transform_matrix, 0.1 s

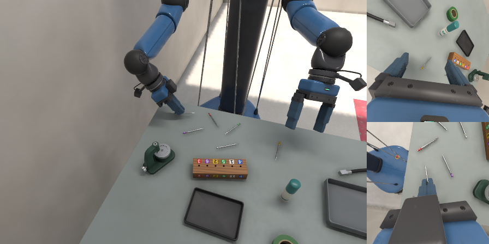R 476 -71 37, -11 53 -84, 91 39 13, 3. L 463 319 114, 61 3 -79, 51 -77 37, 94. Camera 946 198 610, -56 -31 -76, -42 91 -6
right matrix: -0.396 0.912 -0.108 0.476 0.751 0.389 0.534 -0.071 0.529 0.130 -0.839 0.037; gripper: 0.003
left matrix: 0.601 0.514 0.612 0.463 0.632 -0.775 0.030 0.319 0.490 0.369 -0.790 0.114; gripper: 0.094

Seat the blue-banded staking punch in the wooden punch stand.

right matrix: -0.602 0.798 0.021 0.486 0.682 0.500 0.534 -0.046 0.416 0.335 -0.845 0.060; gripper: 0.000
left matrix: 0.601 0.513 0.613 0.462 0.632 -0.775 0.030 0.319 0.490 0.369 -0.790 0.114
